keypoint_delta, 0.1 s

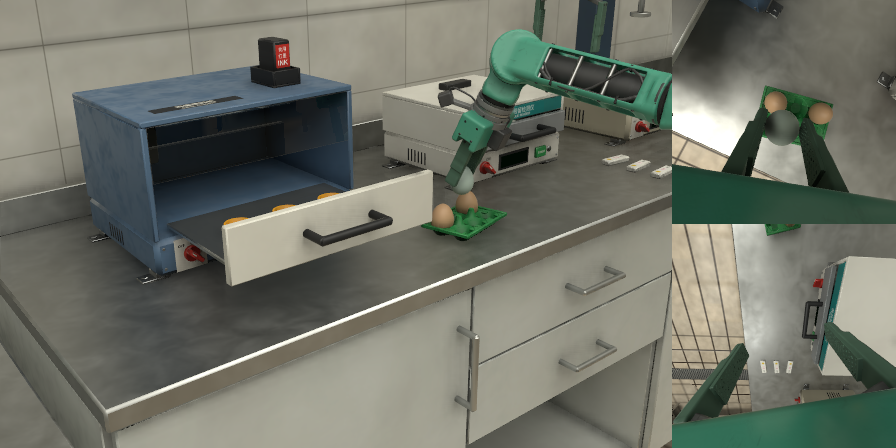R 437 234 1515, -5 100 -1, -80 -4 60, 104. L 205 437 1309, -32 91 25, 62 0 78, 41. Camera 543, -1 37 93, 100 3 0

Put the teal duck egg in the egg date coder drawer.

R500500500 L458472483494500497502500502
